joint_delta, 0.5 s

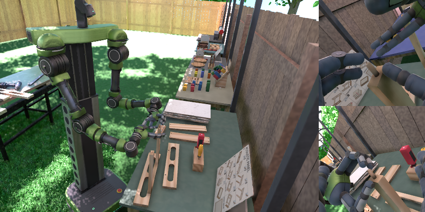R joints -18 20 66 111 -100 21, 535 165 1140, 17 98 5, 86 -12 -50, 126, tips 0 -75 146, 12 74 147, -12 74 147. L joints 26 -12 117 65 -92 -18, 525 203 1120, 90 -45 0, -34 -69 -64, 24, tips 0 22 129, 12 -18 131, -12 -20 131. Torso joints 752. Base. Camera 1295 -676 1867, -59 66 -46, 73 69 6

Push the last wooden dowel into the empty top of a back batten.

R500493546506514537480t500514500i500486500m500486500 L561487522494450514500t500499500i500499500m500499500 B500500500
